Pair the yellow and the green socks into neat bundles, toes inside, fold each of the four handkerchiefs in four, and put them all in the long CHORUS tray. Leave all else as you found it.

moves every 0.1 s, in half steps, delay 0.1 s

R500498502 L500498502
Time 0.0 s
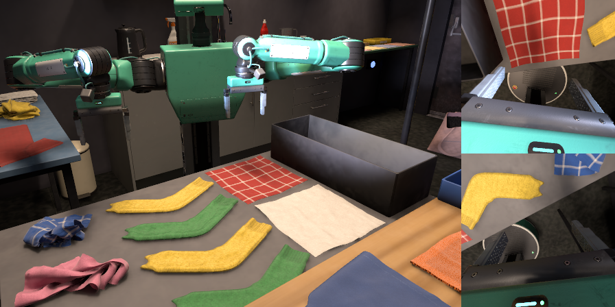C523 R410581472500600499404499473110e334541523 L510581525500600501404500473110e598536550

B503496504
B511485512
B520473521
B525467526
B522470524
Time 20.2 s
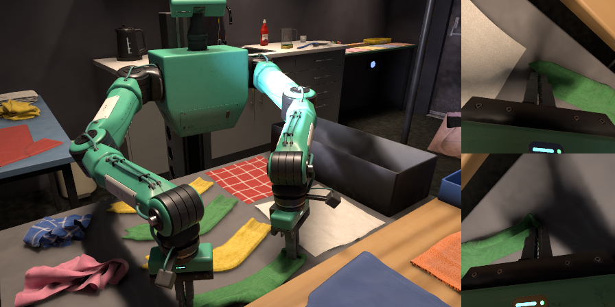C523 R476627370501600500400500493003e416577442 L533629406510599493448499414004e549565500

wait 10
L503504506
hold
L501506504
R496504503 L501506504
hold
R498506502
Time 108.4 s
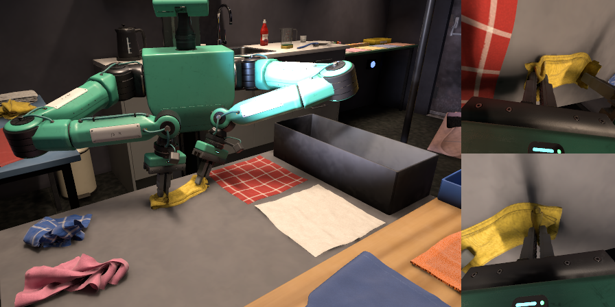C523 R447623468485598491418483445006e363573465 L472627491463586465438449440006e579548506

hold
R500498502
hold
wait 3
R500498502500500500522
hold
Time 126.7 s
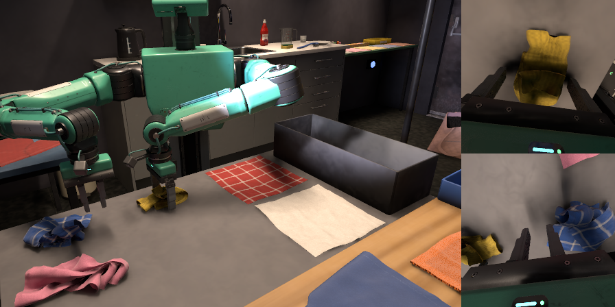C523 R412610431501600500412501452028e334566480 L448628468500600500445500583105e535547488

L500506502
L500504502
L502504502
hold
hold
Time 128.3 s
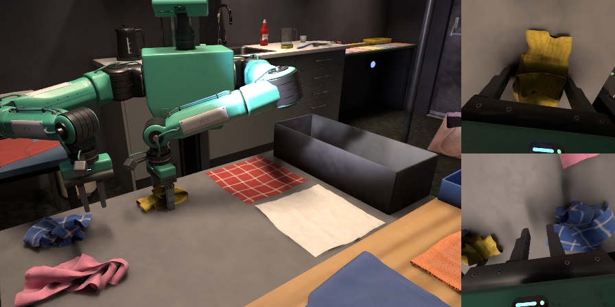C523 R412610431501600500412501452028e334566480 L448630468500600500444500583091e535548488

hold
L500500502500500500495
hold
L500500502500500502495
hold
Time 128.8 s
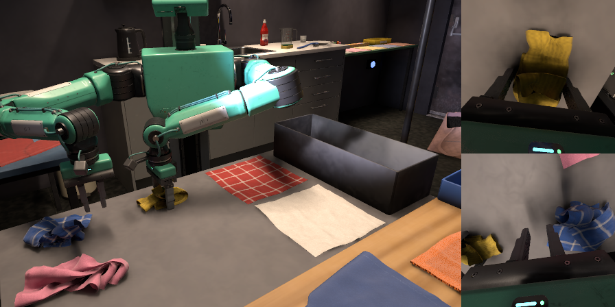C523 R412610431501600500412501452028e334566480 L448630468500600500444500583081e535548488

L500500502500500500495
hold
L500500502500500500495
hold
L500500502500500502495
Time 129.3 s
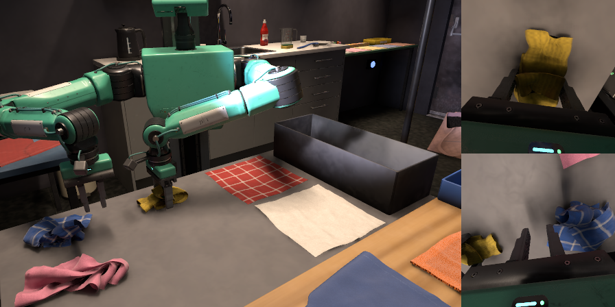C523 R412610431501600500412501452028e334566480 L448630468500600500444500583067e535548488

hold
L500500502500500500495
hold
L501500504500500500495
hold
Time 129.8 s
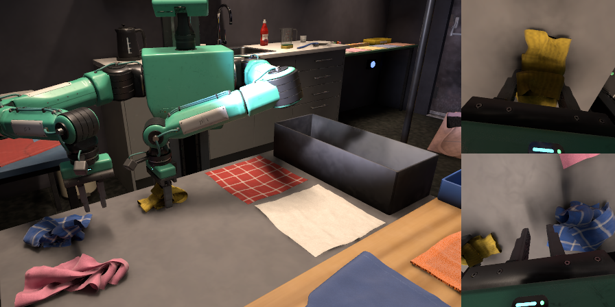C523 R412610431501600500412501452028e334566480 L448630468500600500444500583057e535548488

L500500502500500500495
hold
L500500502500500502495
hold
L500500502500500500495
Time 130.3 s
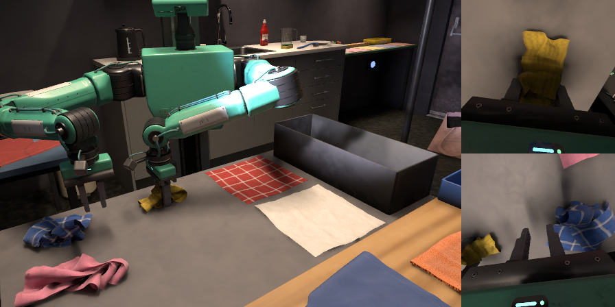C523 R412610431501600500412501452028e334566480 L448630468500600500444500583043e535548488

hold
L501500504500500500495
hold
L500498502500500500495
L502500502
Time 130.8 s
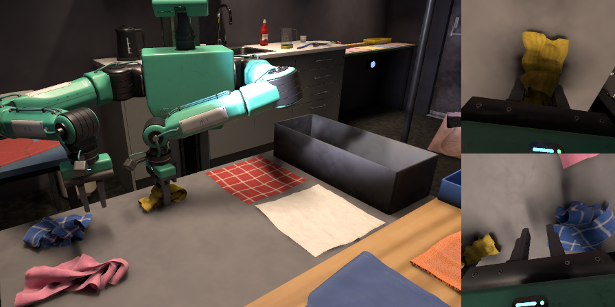C523 R412610431501600500412501452028e334566480 L448630468500600500444500583034e535548488

L502500502500500502495
hold
L500500502500500500495
hold
L501500504500500500496
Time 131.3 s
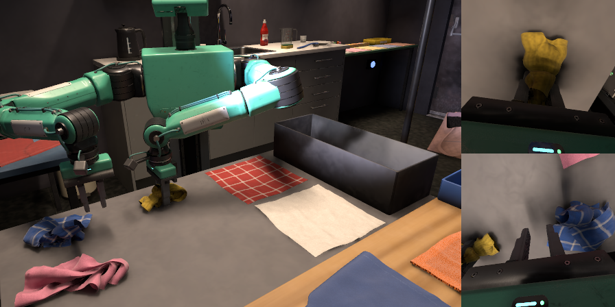C523 R412610431501600500412501452028e334566480 L448630468500600500444500583024e535548488

hold
hold
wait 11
L503480504
L505458503
L511432504
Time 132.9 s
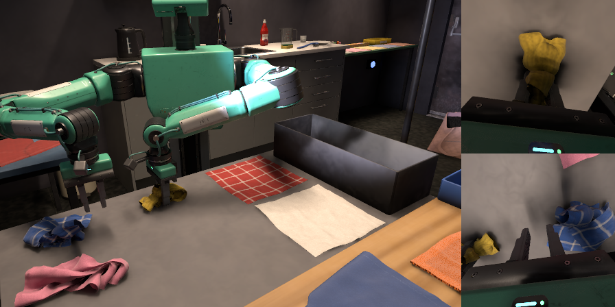C523 R412610431501600500412501452028e334566480 L448627468500600500444500583022e536546488

L519420505
L527412505e531448515
L536416508
L550428509
L565440513500502500500
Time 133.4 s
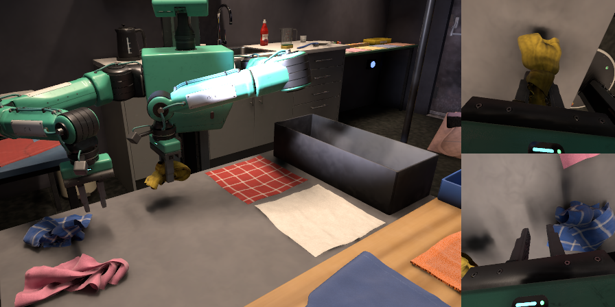C523 R412610431501600500412501452028e334566480 L453609469500600500444500583022e542536491

L575448513
L578454515
L580460514e569478536
L582462516
L584464514
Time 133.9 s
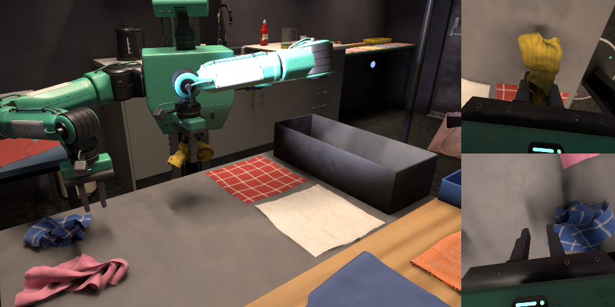C523 R412610431501600500412501452028e334566481 L474596472500600500445500583022e564529501

L584468516
L584470516
L584472516e566492553
L586476515
L588478515
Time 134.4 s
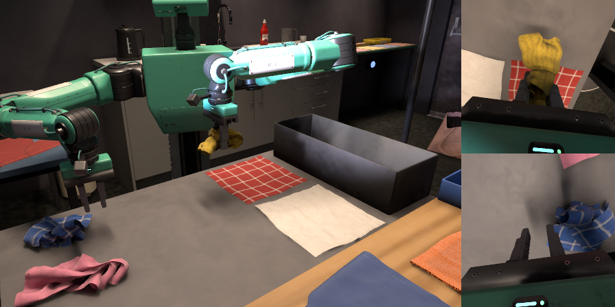C523 R412610431501600500412501452028e333566481 L493588475499600500445500583022e579528511

L588482515
L590488517e557506561
L590490515
L588490515
L588492515
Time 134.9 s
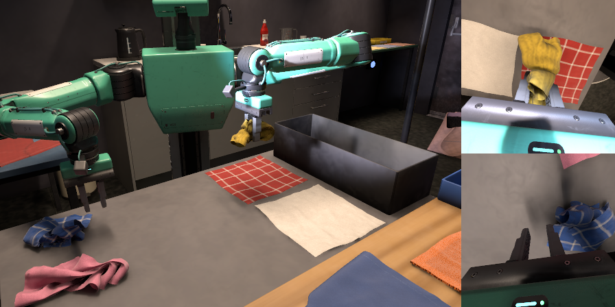C523 R412610431501600500412501452028e333566481 L516584478499600500445499583022e595529527

L588492515
L590492515e540512566
L590494515
L588494515
L588494515
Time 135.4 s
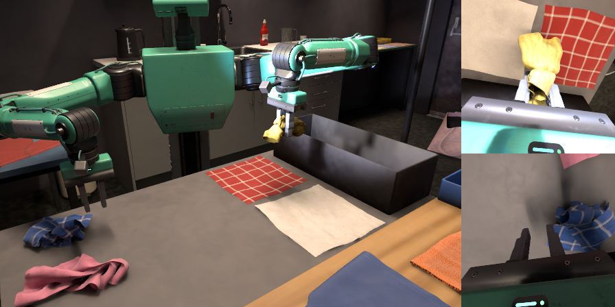C523 R412610431501600500412501452028e334566481 L539583481499600500445499583022e607533545

L588494515
L588494515
L588494515e520516557
L588496517e516512554
L587498519500500498500e513512552
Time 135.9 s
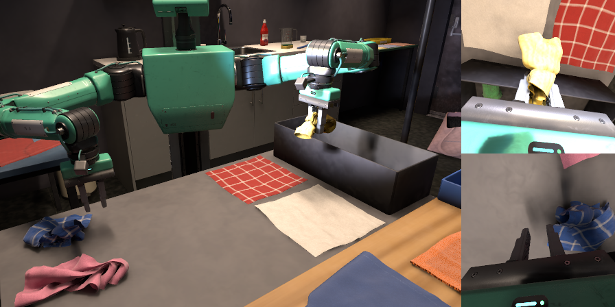C523 R412610431501600500412501452028e334566481 L562582485499600501445499583022e614539561

L587502521
L587506521501500496500
L585510520
L576514519503498495500
L564518517503498495500
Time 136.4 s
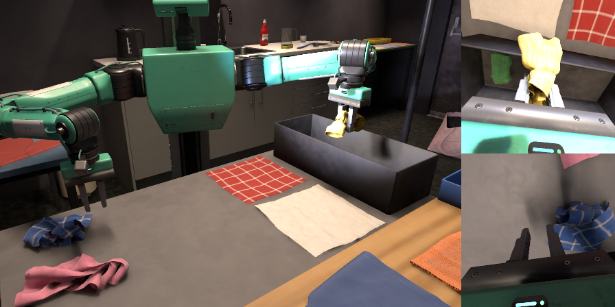C523 R412610431501600500412501452028e334566480 L585583489501600501445500583022e618543574

L545520514501500496500
L528518511501500496500
L513510506
L502502502
hold
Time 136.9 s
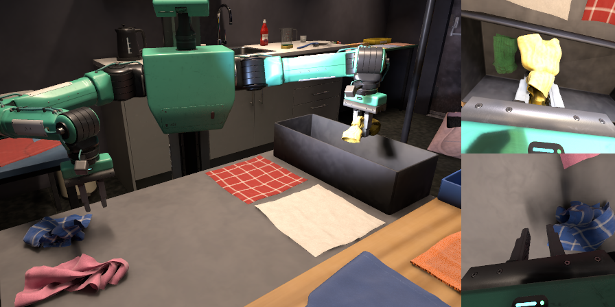C523 R412610431501600500412501452028e334566480 L596588492504600503444499583022e618546579

hold
hold
hold
hold
L496498503
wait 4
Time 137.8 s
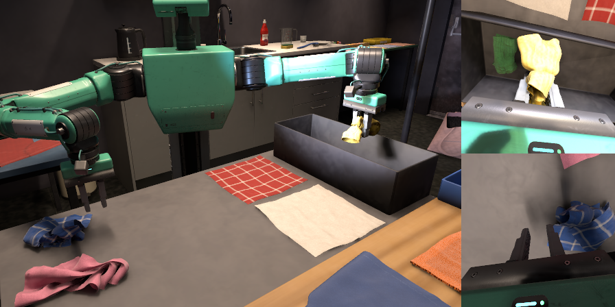C523 R412610431501600500412501452028e334566480 L596588492504600503444500583022e618546579

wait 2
L505504503
L513512506500500498500
L522522508502500498500
L524528510501500496500
L520534511501500496500
L516536507501500496500e501504506
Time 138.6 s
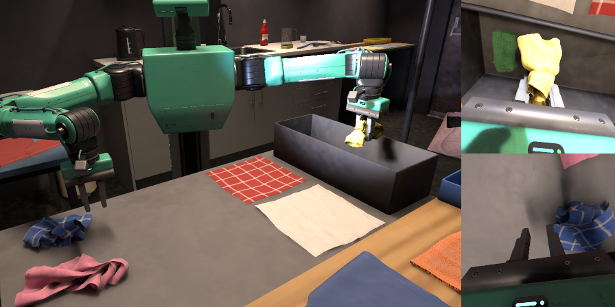C523 R412610431501600500412501452028e334566480 L600592493506600504444500583022e619548581

L511538504
L507540503502500498500
L503542504
L500540502
L500540502
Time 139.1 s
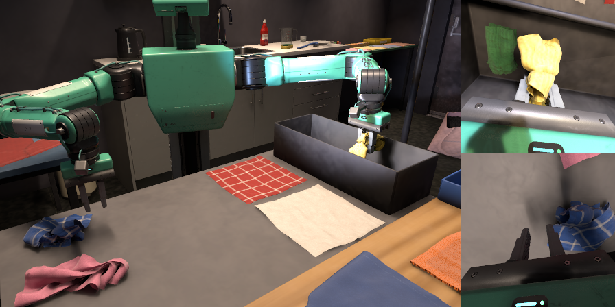C523 R412610431501600500412501452028e334566481 L602603494508600505444500583022e619550582

L500542500500500498500
L500542500
L498540500
L498540500
L496540499497500505500
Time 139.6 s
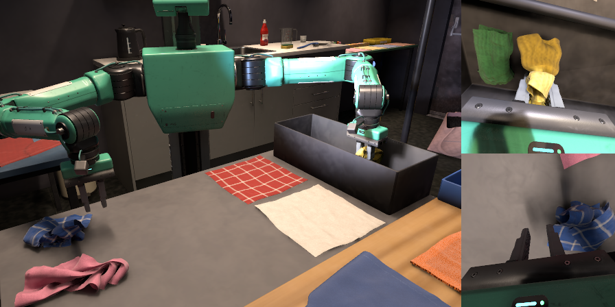C523 R412610431501600500412501452028e334566481 L603615494509599505445500583022e619553582

L487534494494500509500
L479524487490500514500
Re504502497 L470514481487500519500e500498498
L466506478485500521500
L473508483487500517500
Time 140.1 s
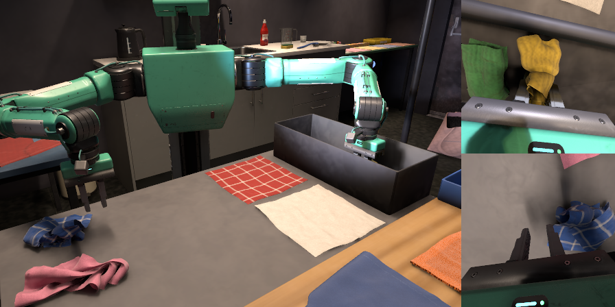C523 R412610431501600500412501452028e334566480 L598623491497600498444500583022e619554582

L484516493492500510500
L496518499497500505500
L498512500498500502500
L498506500
hold
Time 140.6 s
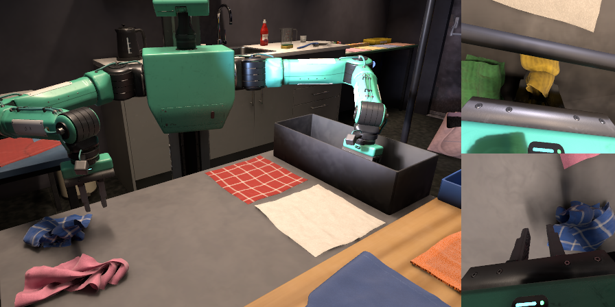C523 R412610431501600500412501452028e334566481 L595626489490599493445500583022e619555583

hold
hold
L500498500500500500540
L500498500500500500540
L498498502500500500540
L498498502500500500523
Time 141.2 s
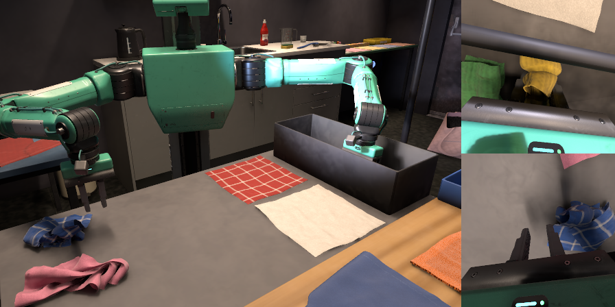C523 R412610431501600500412501452028e334566481 L595627489490599493444500583042e619555583

hold
hold
hold
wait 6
L500482502
L501466504502500498500
